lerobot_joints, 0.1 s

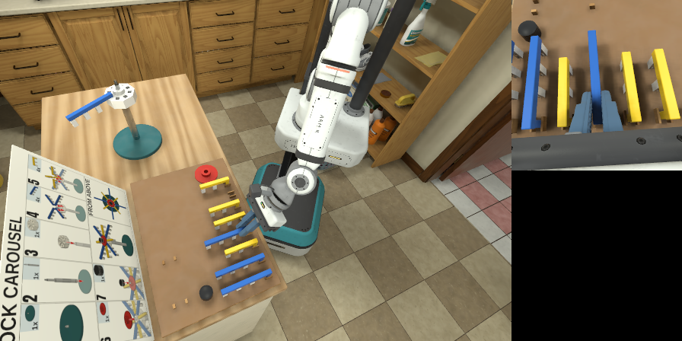R joints 1 27 123 -88 28 -51, 586 -117 929, 42 -48 -77, -76 -65 0, 11. Torso joints 494. Base. Camera 892 -51 1605, -60 -10 -80, -28 96 9
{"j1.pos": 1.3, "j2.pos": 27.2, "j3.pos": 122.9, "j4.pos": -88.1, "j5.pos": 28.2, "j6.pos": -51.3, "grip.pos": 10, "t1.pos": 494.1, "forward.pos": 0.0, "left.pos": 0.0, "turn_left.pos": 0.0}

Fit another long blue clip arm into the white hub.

{"j1.pos": 1.3, "j2.pos": 25.8, "j3.pos": 122.8, "j4.pos": -85.5, "j5.pos": 28.2, "j6.pos": -54.3, "grip.pos": 0, "t1.pos": 494.2, "forward.pos": 0.3, "left.pos": 0.0, "turn_left.pos": 0.0}
